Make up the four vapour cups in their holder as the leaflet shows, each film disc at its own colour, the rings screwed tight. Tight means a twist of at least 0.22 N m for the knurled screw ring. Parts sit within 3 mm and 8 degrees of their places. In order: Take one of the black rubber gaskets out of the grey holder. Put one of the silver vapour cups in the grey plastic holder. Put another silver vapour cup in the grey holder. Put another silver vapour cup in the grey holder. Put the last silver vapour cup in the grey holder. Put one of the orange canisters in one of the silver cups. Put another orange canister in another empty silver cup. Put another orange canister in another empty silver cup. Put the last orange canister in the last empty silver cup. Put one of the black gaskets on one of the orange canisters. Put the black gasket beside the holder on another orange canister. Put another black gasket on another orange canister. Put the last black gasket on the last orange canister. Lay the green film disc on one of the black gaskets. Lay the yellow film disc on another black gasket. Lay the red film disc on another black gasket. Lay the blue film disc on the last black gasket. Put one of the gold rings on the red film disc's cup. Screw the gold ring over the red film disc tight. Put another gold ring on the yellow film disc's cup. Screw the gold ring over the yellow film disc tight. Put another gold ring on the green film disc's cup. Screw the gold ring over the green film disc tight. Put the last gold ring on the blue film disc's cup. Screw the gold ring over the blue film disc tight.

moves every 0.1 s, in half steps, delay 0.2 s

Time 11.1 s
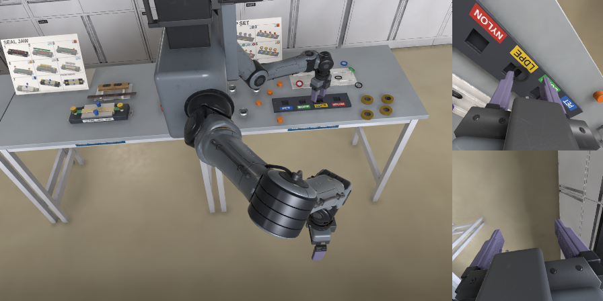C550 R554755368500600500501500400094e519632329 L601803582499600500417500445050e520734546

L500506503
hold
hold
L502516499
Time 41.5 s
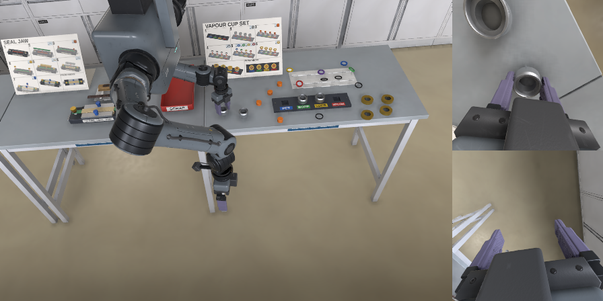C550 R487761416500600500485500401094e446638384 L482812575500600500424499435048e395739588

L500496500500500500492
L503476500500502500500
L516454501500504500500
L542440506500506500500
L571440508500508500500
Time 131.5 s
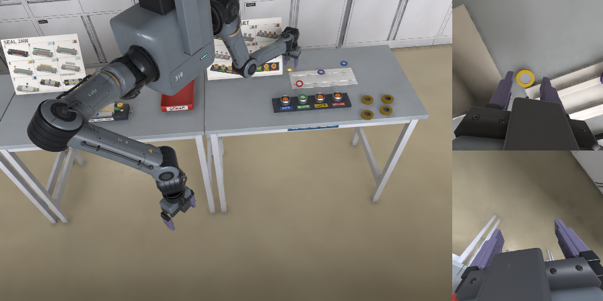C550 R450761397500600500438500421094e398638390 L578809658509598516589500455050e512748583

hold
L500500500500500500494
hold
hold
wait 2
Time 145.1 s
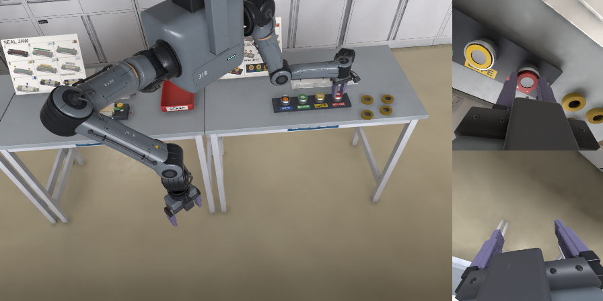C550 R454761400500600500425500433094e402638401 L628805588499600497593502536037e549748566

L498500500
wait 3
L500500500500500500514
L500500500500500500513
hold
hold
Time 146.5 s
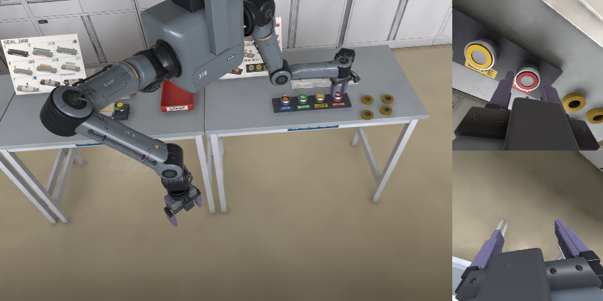C550 R454761400500600500425500433094e402638401 L627805588499600497593502536050e549748566

L521462556508514499500
L531464579508518497500
L534470589508518497500
L534474591510518499500
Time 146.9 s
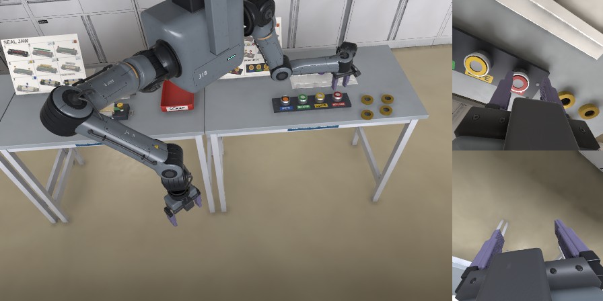C550 R454761400500600500425500433094e402638401 L630799597500600501596500529050e550747572

L534478591512518499500
L536480594510518499500
L536480594510518499500
L536480594512518499500
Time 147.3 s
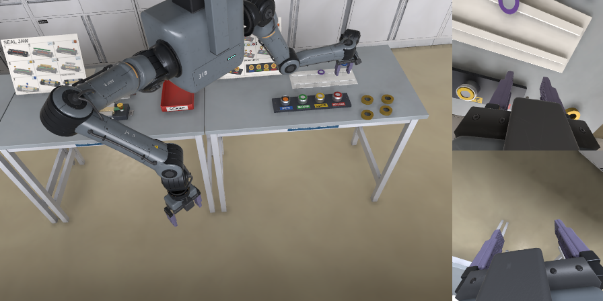C550 R454761400500600500425500433094e402638401 L638794618501600508599498515050e558743578

L534482593512518499500
L534482591510518499500
L536480594512518499500
L536480594512518501500
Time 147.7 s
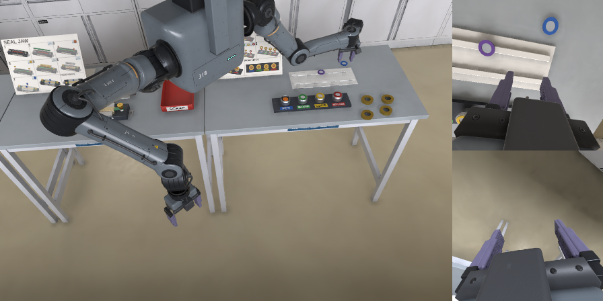C550 R454761400500600500425500433094e402638401 L645790638503599515600497500050e568735583

L532482587512518501500
L531484581512518501500
L523488562510514501500
L514490541508510499500
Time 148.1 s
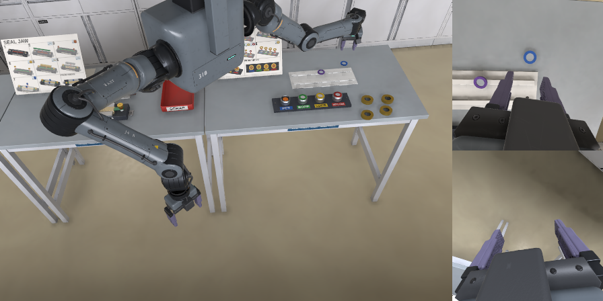C550 R454761400500600500425500433094e402638401 L652786658504597523599499486050e578723592

L506496519504506498500
L501500506502502500500
hold
hold
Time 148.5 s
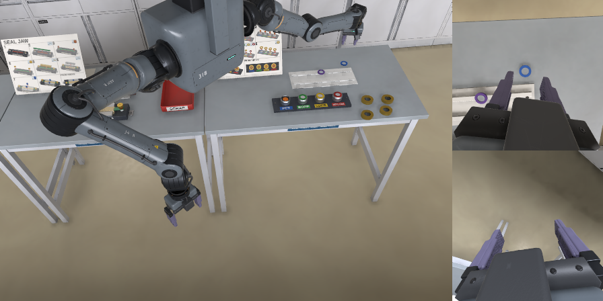C550 R454761400500600500425500433094e402638401 L655784666506596527598500480050e582715597

hold
R500508500e500508500 L498510498e498512500
R500524500e500524500 L500524500e498526500
R500538500e500538500 L500538500e500538500
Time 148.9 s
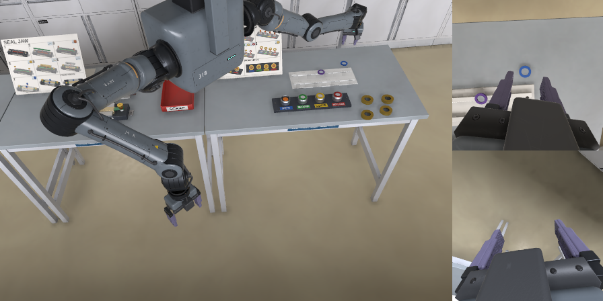C550 R454761400500600500425500433094e402638401 L655784666506596527598500480050e582715597

R500548500e502546498 L500548500e502540500
R500552500e504548496 L500552500e502538500
R500546500e502544498 L500546500e502538500
R500542500e500542500 L500542502e500540500
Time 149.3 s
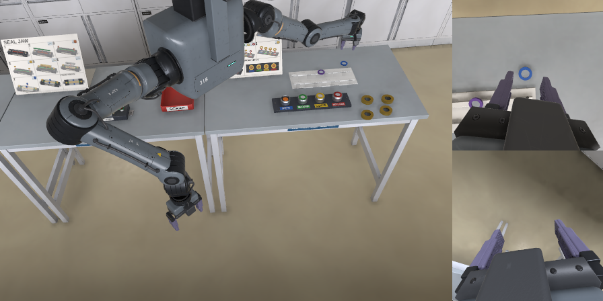C550 R454771400500600500425500433094e402645401 L655794666506596527598500480050e582722597

R500540498e500540500 L502540500e500542500
R500540500e498540502 L500540500e500544500
R500540500e498542502 L500540500e500544500
R500534500e496538504 L500534500e498546500
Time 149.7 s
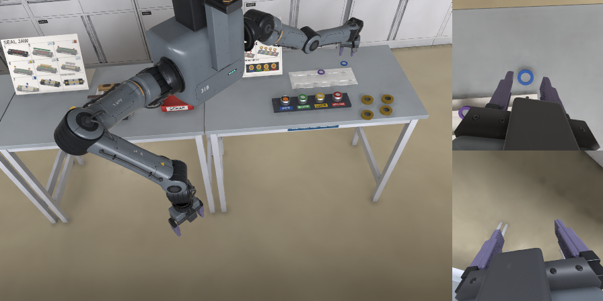C550 R454780400500600500425500433094e403655400 L655803666506596527598500480050e582730597

R500520500e495526506 L500520500e496538500
Le498516500
hold
hold
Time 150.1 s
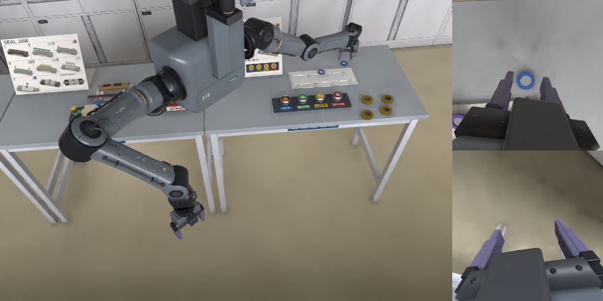C550 R454786400500600500425500433094e402663401 L655809666506596527598500480050e582740597

hold
hold
L500516500
L498528500
L498528498
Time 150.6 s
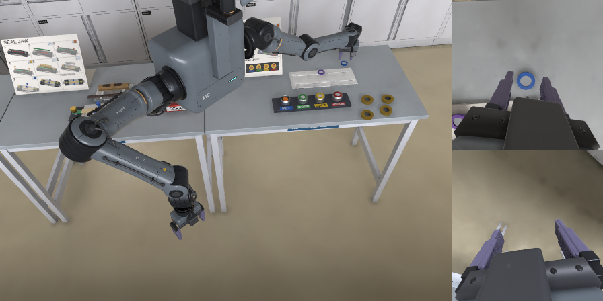C550 R454786400500600500425500433094e402663401 L655809666506596527598500480050e582740597

L500520500
L500510500
hold
hold
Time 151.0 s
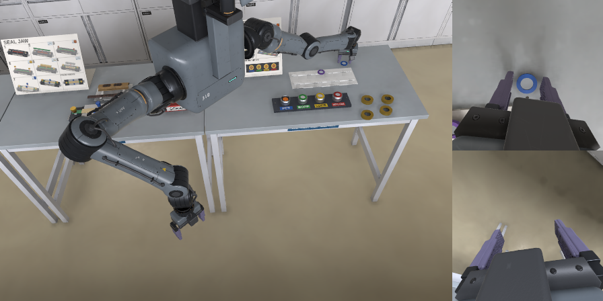C550 R454786400500600500425500433094e402663401 L654815666505596527598500480050e583738598

L500502500
hold
hold
L500500500500500500483
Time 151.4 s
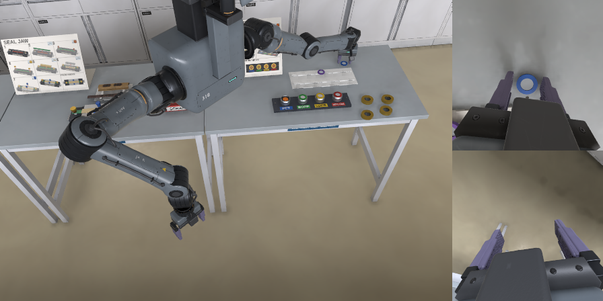C550 R454786400500600500425500433094e402663401 L654815666506596527598500480050e583738598

hold
hold
hold
hold
hold
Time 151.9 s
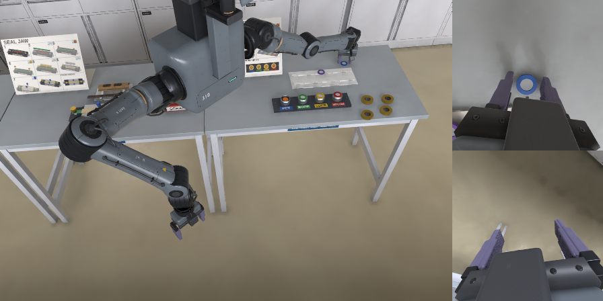C550 R454786400500600500425500433094e402663401 L655815666506596527598500480048e583738598

L500498500
L498482500
L494464497500500500495
L479450488
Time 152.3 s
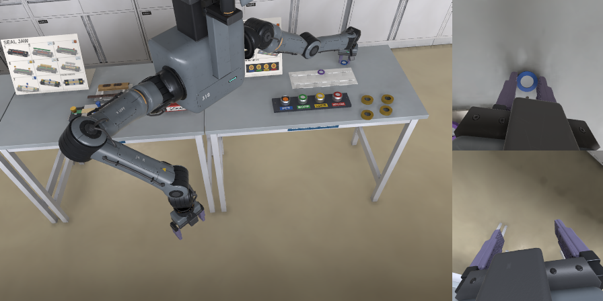C550 R454786400500600500425500433094e402663401 L654814666506596527598500480037e583738598

L464444479
L449456469
L445472467
L452488472
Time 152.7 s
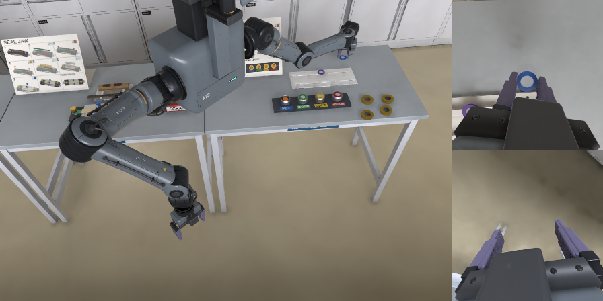C550 R454786400500600500425500433094e402663401 L649803662506596527598499480037e576748595

L468496481
L485500493
hold
L500500500
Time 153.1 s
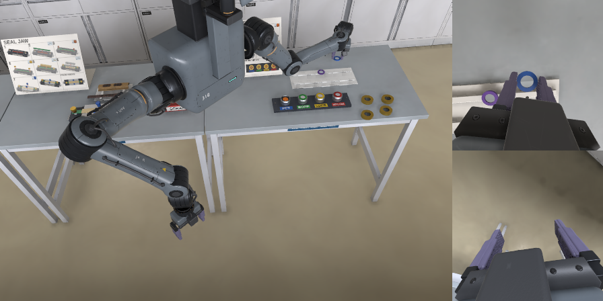C550 R454786400500600500425500433094e402663401 L640801657506596527598500480037e564758594

hold
B499499500
B497496498
B494489494
B489481490
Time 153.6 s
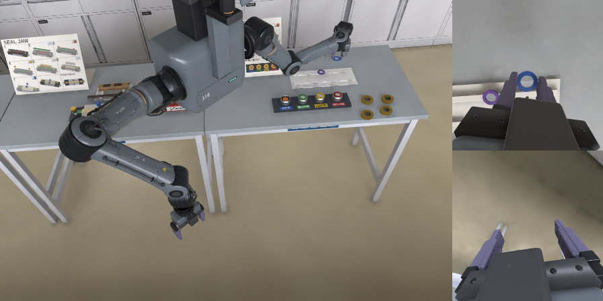C550 R454786400500600500425500433094e402663401 L640801657506596527598500480037e564758594

B485473486
B480466483
B476460480
B473455476
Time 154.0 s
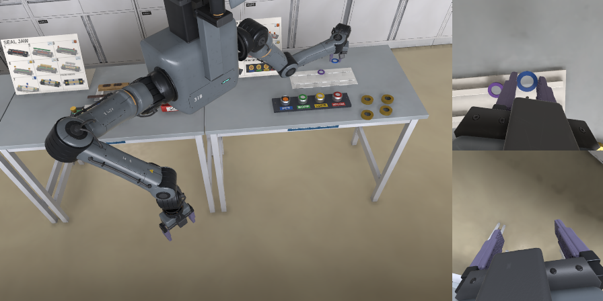C550 R442786399500600500424500436094e390663401 L635801650506596527597500477037e557758590

B470451473
B468447472
B466444471
B465442470
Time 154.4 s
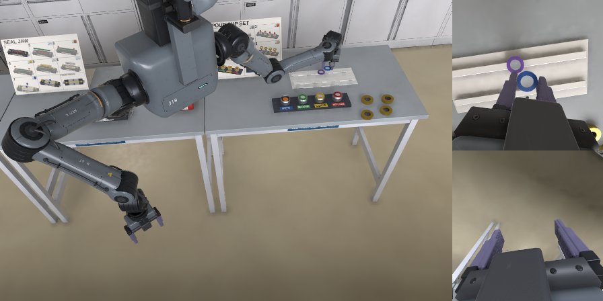C550 R411786397500600500419500441094e359663404 L621801634508596527595500470037e539758579

B464441469
B465442469
B465443470
B467445471
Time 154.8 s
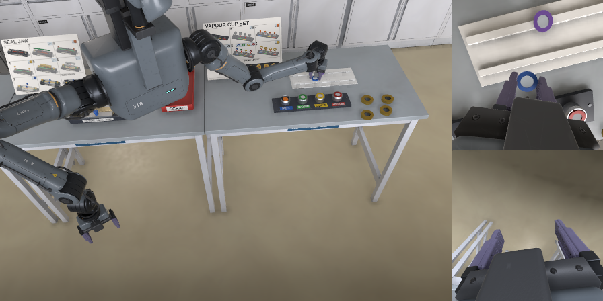C550 R370786398500600500414500449094e319663410 L601801615511596526592500462037e515758568

B469449473
B472454475
B475458478
B478463481
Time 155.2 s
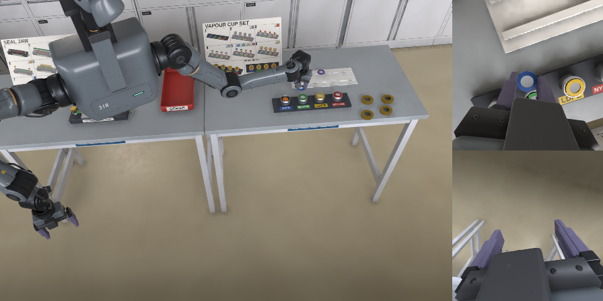C550 R331786403500600500410500457094e282663419 L581801598513596525589500453037e491758559

B482470484
B487478488
B492486492
B496493497
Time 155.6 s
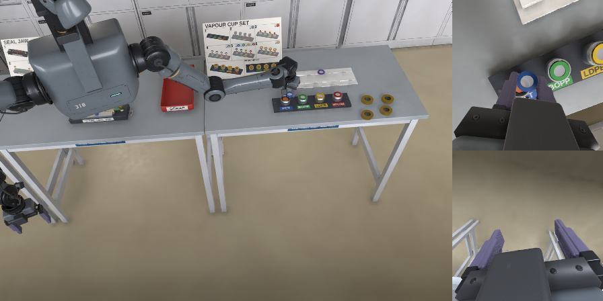C550 R304786409500600500407500462094e257663427 L566801588514596524586500448037e474758555

hold
hold
hold
hold
